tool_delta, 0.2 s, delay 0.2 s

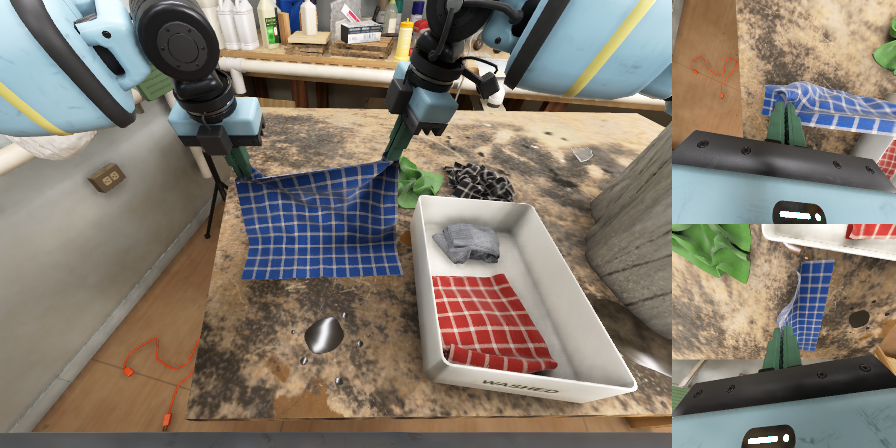R 100 237 394, -21 97 13, 21 17 -96, 2. L -162 256 371, 0 97 25, 100 0 0, 2. Base. Head 0 47. Camera 483, 0 73 68, 100 0 0

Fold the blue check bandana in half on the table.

R514470531504501497498 L528500536500500500501 E500501
